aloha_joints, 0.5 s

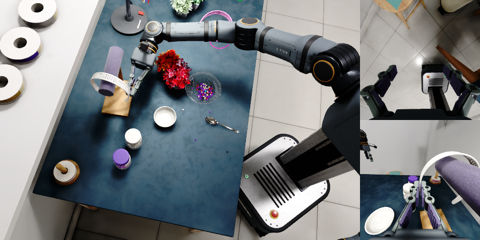R joints 10 63 50 147 -73 -101, 544 -548 171, 78 61 -14, 63 -78 7, 2. L joints 50 0 52 0 -102 0, 641 216 40, 0 0 -100, 0 -100 0, 106. Torso joints 628. Camera 727 -102 1097, -26 -27 -93, -83 55 8
[0.870, 0.001, 0.913, 0.000, -1.782, -0.001, 1.00, 0.174, 1.093, 0.866, 2.567, -1.276, -1.771, 0.02, 0.628]

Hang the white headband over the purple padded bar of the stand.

[0.870, 0.001, 0.911, 0.000, -1.781, -0.001, 1.00, 0.114, 1.097, 0.901, 2.626, -1.217, -1.786, 0.00, 0.628]
